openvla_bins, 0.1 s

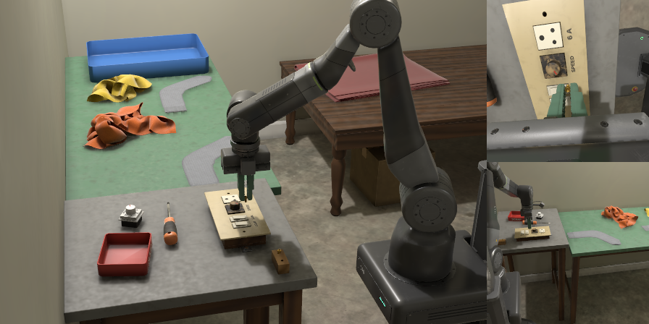R 6 79 1759, 1 89 46, 98 -9 15, 8. Base. Camera 960, -1 -89 -45

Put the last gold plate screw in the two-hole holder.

137 136 111 128 128 128 0 128 128 128
